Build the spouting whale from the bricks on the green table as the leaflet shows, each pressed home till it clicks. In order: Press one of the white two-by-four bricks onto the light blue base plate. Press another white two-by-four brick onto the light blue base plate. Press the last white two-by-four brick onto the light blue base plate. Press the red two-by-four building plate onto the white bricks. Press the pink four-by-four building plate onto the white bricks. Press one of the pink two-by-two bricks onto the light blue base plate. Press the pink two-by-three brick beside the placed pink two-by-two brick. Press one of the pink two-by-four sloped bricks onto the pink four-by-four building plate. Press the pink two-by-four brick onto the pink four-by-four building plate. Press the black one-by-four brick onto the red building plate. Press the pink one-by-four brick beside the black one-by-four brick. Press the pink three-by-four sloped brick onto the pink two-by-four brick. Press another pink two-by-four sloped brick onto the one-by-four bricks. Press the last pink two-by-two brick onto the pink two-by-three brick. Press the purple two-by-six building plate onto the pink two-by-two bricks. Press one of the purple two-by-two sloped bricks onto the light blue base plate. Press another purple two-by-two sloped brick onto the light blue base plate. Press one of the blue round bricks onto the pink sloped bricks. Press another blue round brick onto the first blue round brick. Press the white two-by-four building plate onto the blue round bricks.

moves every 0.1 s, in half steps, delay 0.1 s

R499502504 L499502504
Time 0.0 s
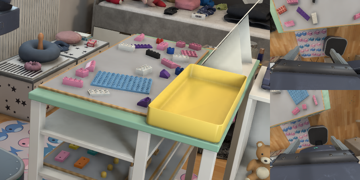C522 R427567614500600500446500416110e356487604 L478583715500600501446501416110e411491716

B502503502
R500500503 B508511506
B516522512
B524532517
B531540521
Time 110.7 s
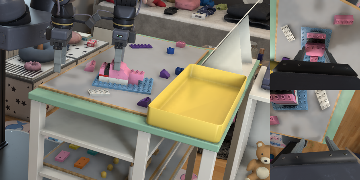C522 R455627584500600500496500400074e427496598 L500627602500600500511500599063e498540679

hold
R501500506 L498498503500500500500
R503500512 L498486503
R509502521 L499472504
R516502539 L502466511500498500500
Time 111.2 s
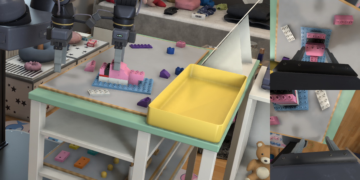C522 R455627585500600500496500400074e427496599 L500626602500600500511500599070e498539679

R523502554 L507468520500496500472e493496492
R532500575 L519482541500492500500
R540502588 L532494565500486500500
R546504600 L544500592499480502500
R546508603 L553500610499476502500
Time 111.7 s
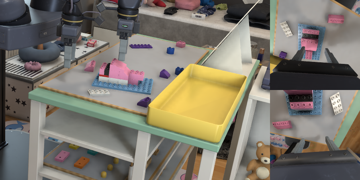C522 R462627599499600500496500400074e434496608 L504620609500600500505500600070e501534687

R544512599501500498500 L559504622500472500500
R542516595 L561506626501472498500e514482572
R535516578 L559506622500472500500
R529516566 L562508625500472500500
R520512544 L561510624500472500500
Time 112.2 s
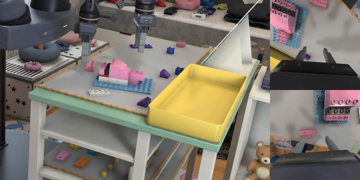C522 R473630623500600500496500400074e445499624 L519621639500600499482501598052e506528712

R510508527 L558514621502472501500
R505504514 L560516625502472501500
L559518622500472500500
L561520626500472500500e496502556
L559520622500472500500e496508549
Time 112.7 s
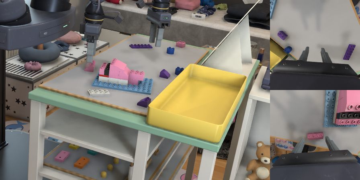C522 R476632629500600500496500400074e448501629 L534624670500600500457500590042e505525733

L561522624500472500500e494508545
L561522624500472500500e493508540
L561518624500472500500e496510536
L561518624501472498500e495512534
L561516624501472498500
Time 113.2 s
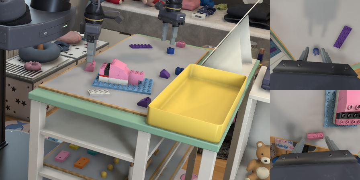C522 R475632629500600500496500400074e448501628 L550628702500600499436500577042e503528750

L558514617500474500500
L554510609500476500500
L544510592500478500500
L532508565500484500500
L519504541500492500500
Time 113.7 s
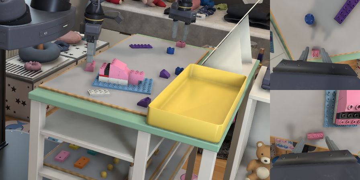C522 R475632629500600500496500400074e448501628 L564631730500600499420500560042e502536759

L509502521501496498500
hold
hold
L502502501
R500502503
